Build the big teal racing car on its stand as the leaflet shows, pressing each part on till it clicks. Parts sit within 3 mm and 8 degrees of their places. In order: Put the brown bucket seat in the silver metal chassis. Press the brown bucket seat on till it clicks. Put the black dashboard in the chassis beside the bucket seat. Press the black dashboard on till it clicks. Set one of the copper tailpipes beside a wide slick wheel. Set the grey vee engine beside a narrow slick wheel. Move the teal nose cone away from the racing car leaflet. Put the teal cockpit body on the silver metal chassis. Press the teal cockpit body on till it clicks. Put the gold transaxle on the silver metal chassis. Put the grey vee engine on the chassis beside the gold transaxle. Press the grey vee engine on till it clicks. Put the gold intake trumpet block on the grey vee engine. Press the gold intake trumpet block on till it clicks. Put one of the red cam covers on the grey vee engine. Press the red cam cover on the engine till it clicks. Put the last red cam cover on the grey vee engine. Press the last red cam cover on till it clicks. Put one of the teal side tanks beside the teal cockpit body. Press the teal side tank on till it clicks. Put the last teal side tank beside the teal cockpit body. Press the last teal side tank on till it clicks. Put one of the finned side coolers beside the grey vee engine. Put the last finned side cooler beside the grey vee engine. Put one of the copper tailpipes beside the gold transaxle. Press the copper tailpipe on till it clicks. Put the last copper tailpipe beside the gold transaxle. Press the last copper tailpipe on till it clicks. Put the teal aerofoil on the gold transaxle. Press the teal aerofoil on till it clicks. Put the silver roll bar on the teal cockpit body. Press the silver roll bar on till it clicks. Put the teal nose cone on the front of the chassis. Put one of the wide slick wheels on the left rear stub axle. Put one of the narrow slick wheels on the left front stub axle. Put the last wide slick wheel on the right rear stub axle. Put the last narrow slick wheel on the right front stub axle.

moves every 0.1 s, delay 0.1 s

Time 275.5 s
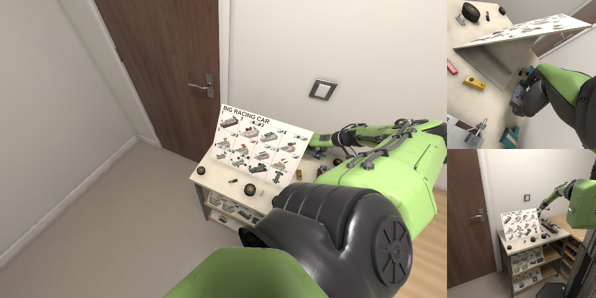C552 R606661372511597523409500542026t515519624i515574625m506545563r490543556e601567304 E462552

R488485517504494499500
R481477527506491499500
R477472532507489499500
R474469533508488498500
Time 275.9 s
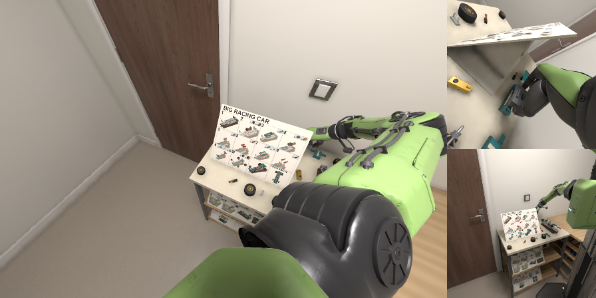C552 R599652382509595531405498531026t515519624i515574625m506545563r490543556e598563309 E462552

R474467532508487498500
R473466530509487498500
R473465529509488498500t500521495i503479495
R472464528508488498500
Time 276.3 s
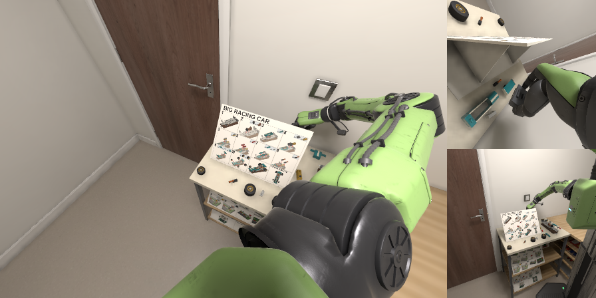C552 R588638395504590544401499512026t515519624i515574625m506545563r490543556e594556316 E462552

R473463526508488498500
R472462525509488498500
R472462523509488497500
R471461521509488497500
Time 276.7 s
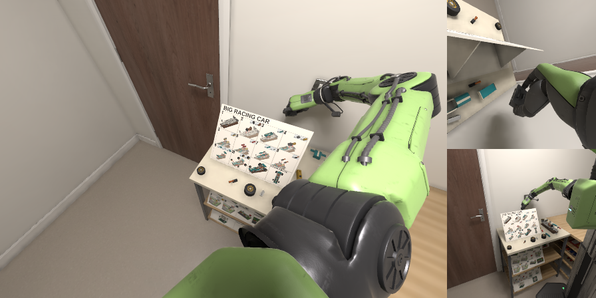C552 R576623406499584554400502495026t513519624i515574625m506545563r490543556e589549321 E462552

R471460519509488497500
R470460517509488498500
R470459515508488497500
R469459513508488497500
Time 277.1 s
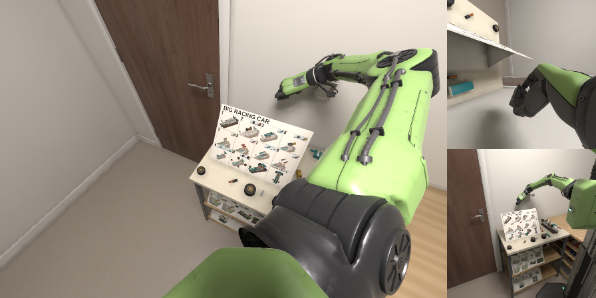C552 R564606414492577563403508478026t513519624i515574625m506545563r490543556e584540325 E462552

R468459511508488497500
R467460508508488498500
R465461505507489498500t503520496
R462466499504489499500
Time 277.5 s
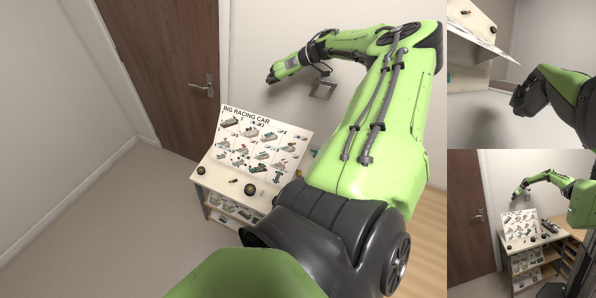C552 R550589418483570569408514463026t513519624i515574625m506545563r490543556e578531327 E462552

R459474492501491500500
R461492483494495503500e495488500
R465510476488499506500
R473525472484502507500
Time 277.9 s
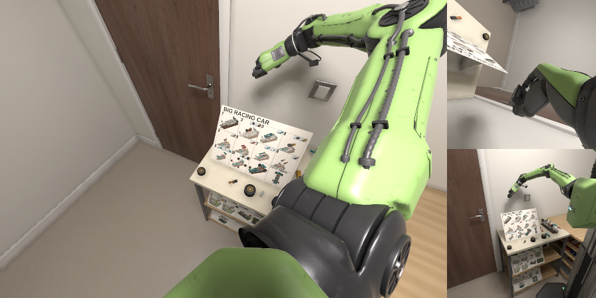C552 R534586412476574563411508455026t515519624i515574625m506545563r490543556e576525328 E462552

R480526473484504506500
R484525474485504505500
R487520478488503504500
R490514483491503503500
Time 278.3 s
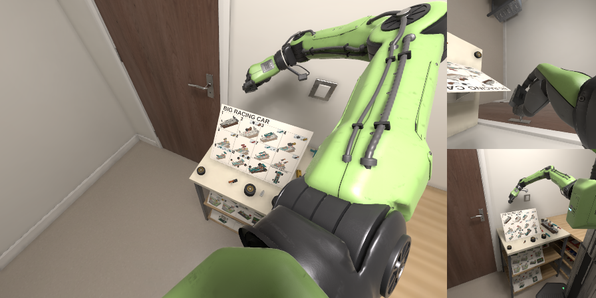C552 R526596401473584548409493460026t515519624i515574625m506545563r490543556e577528327 E462552

R493510487493502503500
R496505493
hold
hold
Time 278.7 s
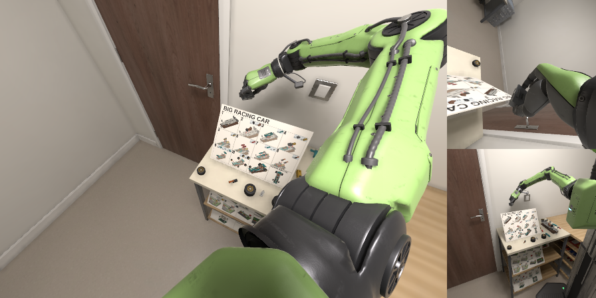C552 R524599397472586543408489463026t515519624i515574625m506545563r490543556e579529326 E462552

B500500501
B499500509
B497500525
R499499499 B494500543
B493500558
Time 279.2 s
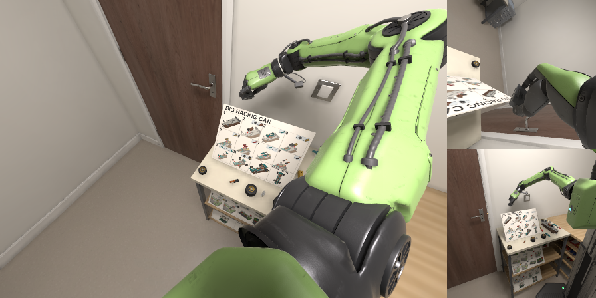C552 R524599397472586543408488462026t515519624i515574625m506545563r490543556e577529327 E462552

R497499499500500499500 B492499568
B491499572
B491499569
B492500562
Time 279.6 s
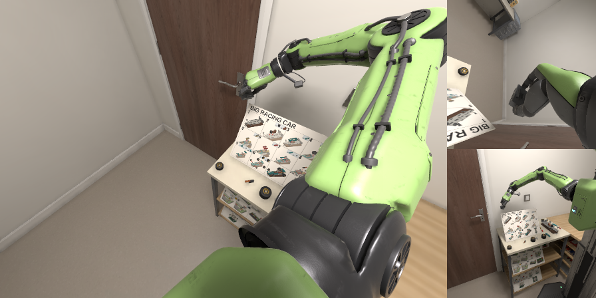C552 R524598397472586543408489462026t515519624i515574625m506545563r490543556e576529328 E462552

B493500549
B495500532
R501500500
R502500500
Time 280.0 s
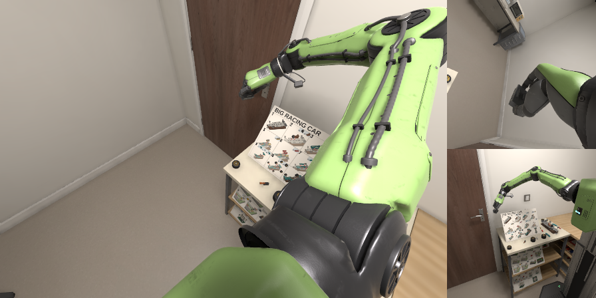C552 R524598397472586543408489462026t515519624i515574625m506545563r490543556e578529327 E462552

hold
hold
hold
hold
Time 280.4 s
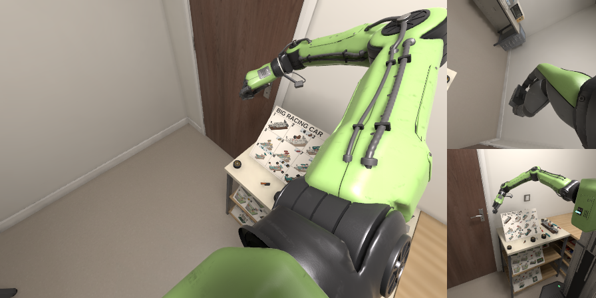C552 R524599397472586543408489462026t515519624i515574625m506545563r490543556e578529327 E462552

hold
R500512497499502500500
R500525492497503499500
R501539487496505499500
